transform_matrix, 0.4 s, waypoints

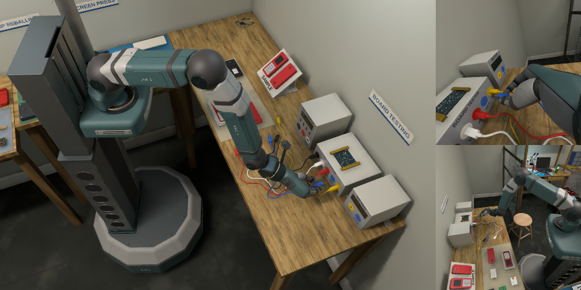R 700 -214 863, 79 30 -54, 33 -94 -6, 0, tips 16 36 124, 16 58 125, 7 45 63. Base. Camera 394 -763 1908, -1 56 -83, 100 -1 -2
matrix: 0.525 0.325 0.786 0.700 0.130 -0.944 0.303 -0.214 0.841 -0.057 -0.538 0.863; gripper: 0.000; thumb: 0.016 0.036 0.124; index: 0.016 0.058 0.125; middle: 0.007 0.045 0.063
base: 0.000 0.000 0.000

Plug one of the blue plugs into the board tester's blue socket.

matrix: 0.522 0.350 0.778 0.713 0.144 -0.935 0.324 -0.199 0.841 -0.057 -0.538 0.848; thumb: 0.018 0.046 0.121; index: 0.018 0.048 0.122; middle: 0.007 0.045 0.062
base: 0.000 0.000 0.001
